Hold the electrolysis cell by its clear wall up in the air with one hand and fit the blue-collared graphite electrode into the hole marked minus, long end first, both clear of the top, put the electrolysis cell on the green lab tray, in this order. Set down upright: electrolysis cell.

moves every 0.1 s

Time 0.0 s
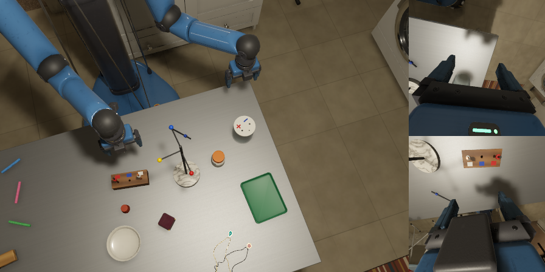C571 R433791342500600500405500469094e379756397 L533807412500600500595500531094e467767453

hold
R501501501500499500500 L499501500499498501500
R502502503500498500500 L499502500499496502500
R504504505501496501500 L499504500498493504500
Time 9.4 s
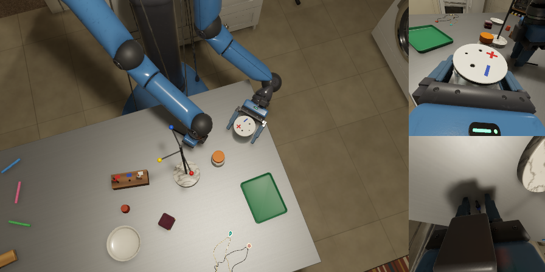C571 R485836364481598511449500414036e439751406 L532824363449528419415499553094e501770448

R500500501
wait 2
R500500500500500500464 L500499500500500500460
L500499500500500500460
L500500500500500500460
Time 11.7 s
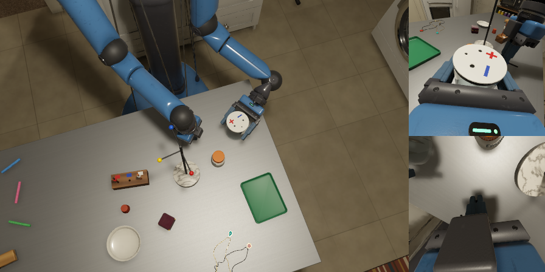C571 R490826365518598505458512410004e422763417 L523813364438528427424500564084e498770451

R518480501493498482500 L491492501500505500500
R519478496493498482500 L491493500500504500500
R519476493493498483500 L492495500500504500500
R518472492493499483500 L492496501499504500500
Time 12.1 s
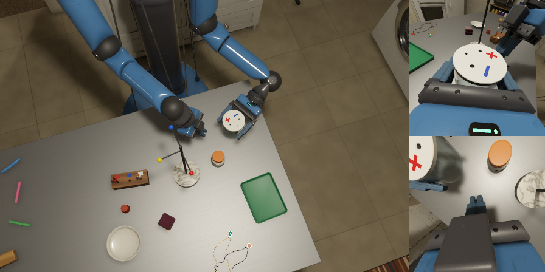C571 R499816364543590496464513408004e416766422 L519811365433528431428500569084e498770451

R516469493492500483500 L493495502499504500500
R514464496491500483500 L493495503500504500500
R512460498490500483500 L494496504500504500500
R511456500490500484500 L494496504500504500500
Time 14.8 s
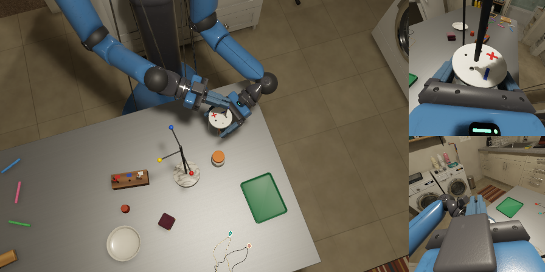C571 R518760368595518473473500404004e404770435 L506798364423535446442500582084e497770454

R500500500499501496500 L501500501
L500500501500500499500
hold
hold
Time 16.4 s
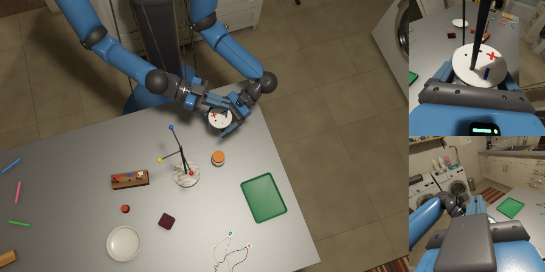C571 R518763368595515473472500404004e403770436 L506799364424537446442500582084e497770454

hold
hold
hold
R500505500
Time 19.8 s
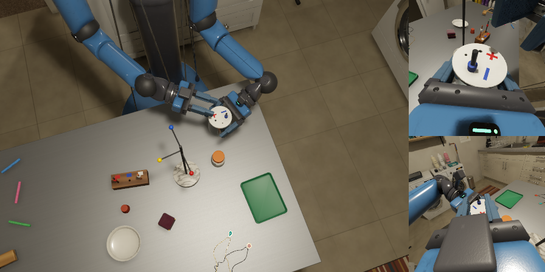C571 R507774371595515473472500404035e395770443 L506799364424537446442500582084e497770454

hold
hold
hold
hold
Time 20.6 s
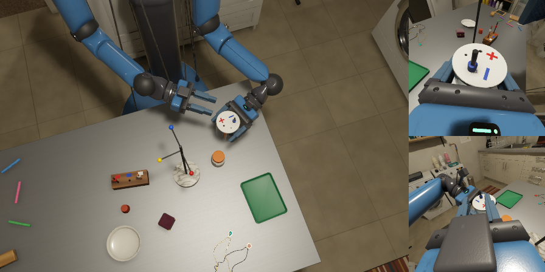C571 R507774371595515473472500404035e395770444 L515800358429537440435499576084e500770450

R497500500 L540506473500487499500
R496499501 L541509467500486499500
R495499502 L534513461500485500500
R495499502500501500500 L526516456500484500500
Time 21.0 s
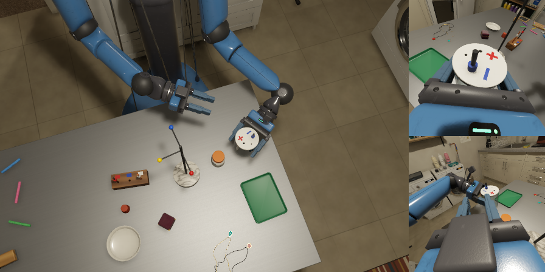C571 R505774372595515473472500404035e393770445 L532805343443537426421499561084e508770443

R495499501 L517515452500483499500
R495499501 L511512449500482499500
R495499501 L511508450500481499500
R495499502 L515506453500481500500
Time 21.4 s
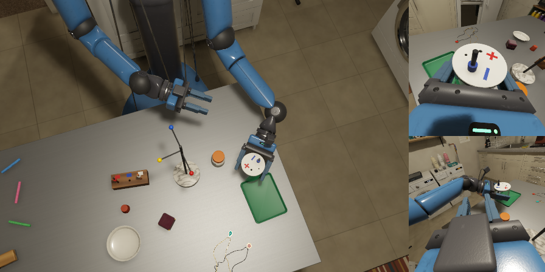C571 R503773372595515472472500404035e392770446 L538810321465537414407500538084e512769435

R496499502 L522505457500481500500
R496499502 L527505460500481500500
R496499502 L527506466500483500500
R497499501 L523506472501485500500
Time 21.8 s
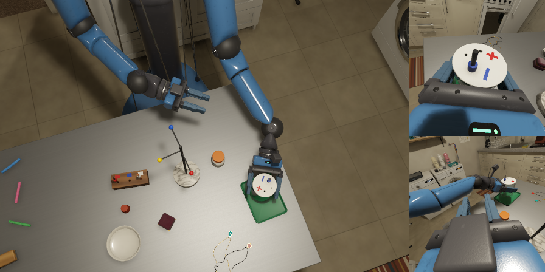C571 R501773373595515472472500404035e391770448 L549813304488537408401499512084e517767425

R497499501 L515508481501489500500
R497499501 L509509489500494499500
R498499501 L503506496500497499500
hold
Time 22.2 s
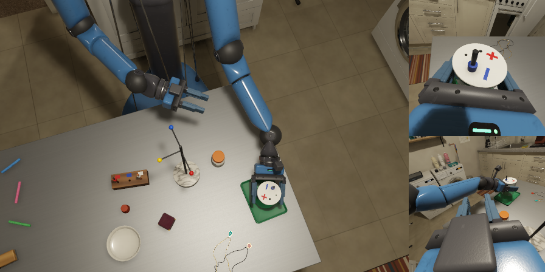C571 R500773373595515472472500404035e390770448 L553816300497538408400500504084e519765419

L500500501
hold
L500500500
L500504500
L500509501
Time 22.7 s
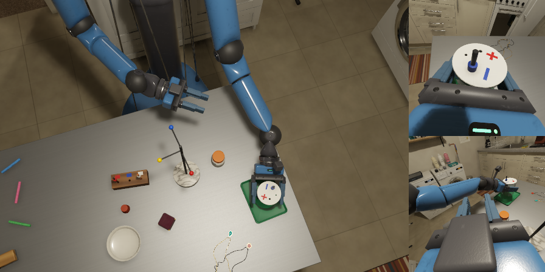C571 R500773373595515472472500404035e390770448 L553817300497538408400500504084e519765419

L500512501
L500512500500501501500
L500511500
L500509501500500500500
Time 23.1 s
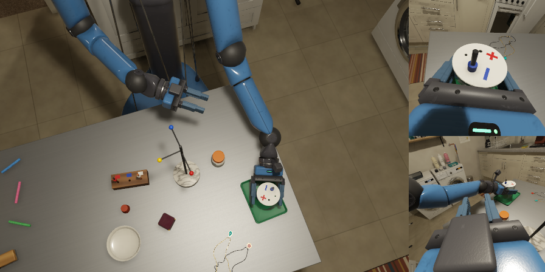C571 R500773373595515472472500404035e390770448 L553822300496538407400499504084e521763416

L500506500
L499503500
hold
hold
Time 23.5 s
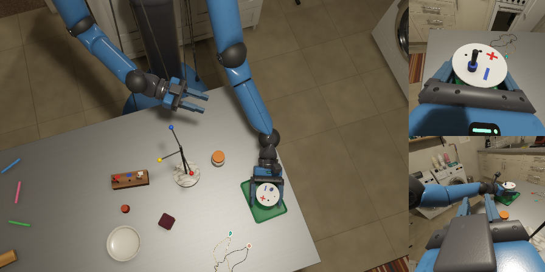C571 R500773373595515472472500404035e390770448 L553824300496537407400499504084e521763415

hold
hold
L500501500500500500510
hold
hold
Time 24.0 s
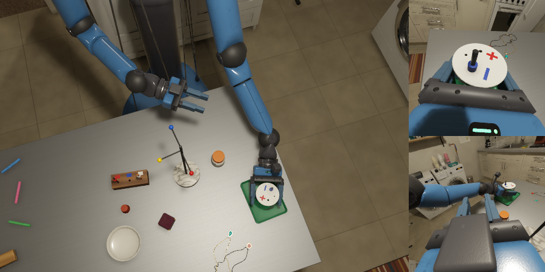C571 R500773373595515472472500404035e390770448 L553824300496537407400499504084e521763415

hold
hold
hold
L500497503
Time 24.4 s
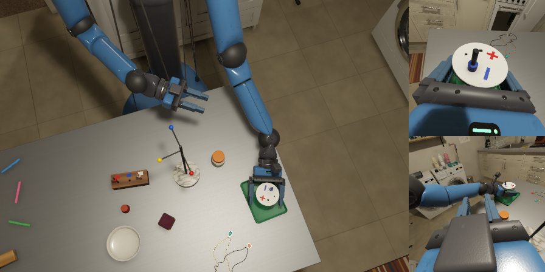C571 R500773373595515472472500404035e390770448 L553824300496538407400499504094e521763415

L501493510
L501489519
L501485527
L501481533
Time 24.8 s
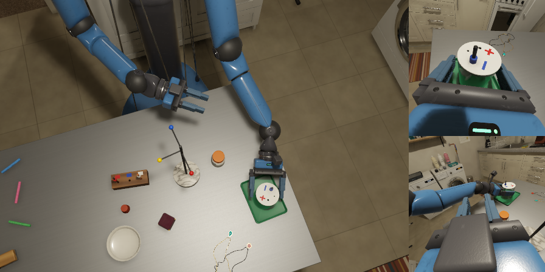C571 R500773373595515472472500404035e390770448 L553820307496538408400499504094e517767425

L501479536
L501481533
L501485525
L501490515
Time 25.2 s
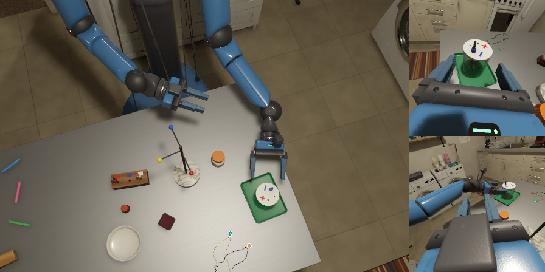C571 R500773373595515472472500404035e390770448 L554812322496538407400499504094e510770438

hold
hold
hold
hold
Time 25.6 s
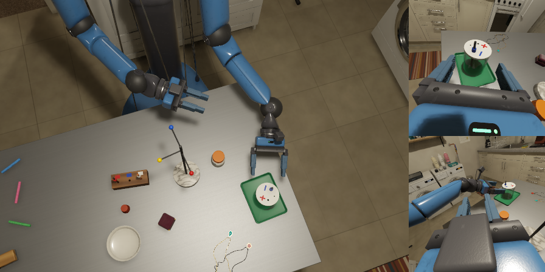C571 R500773373595515472472500404035e390770448 L554811323496538407400499504094e509770439

hold
hold
hold
hold
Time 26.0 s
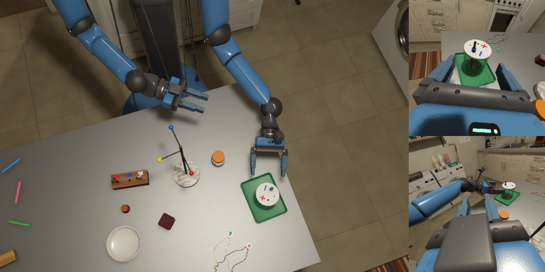C571 R500773373595515472472500404035e390770448 L554811323496537407400499504094e509770439

hold
hold
hold
hold
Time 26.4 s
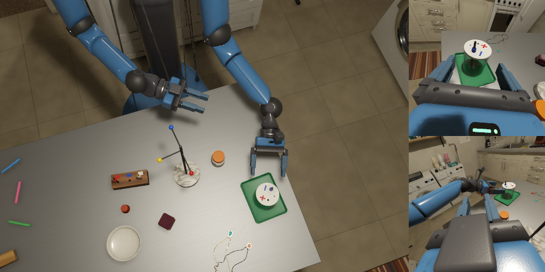C571 R500773373595515472472500404035e390770448 L554811323496538407400499504094e509770439

hold
hold
hold
hold
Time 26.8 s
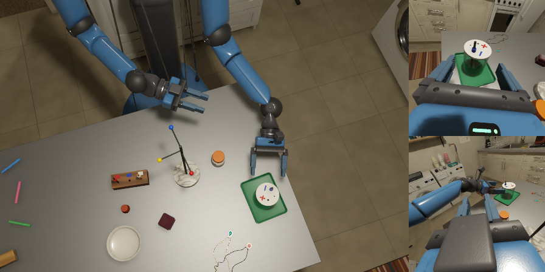C571 R500773373595515472472500404035e390770448 L554811323496538407400499504094e509770439

done
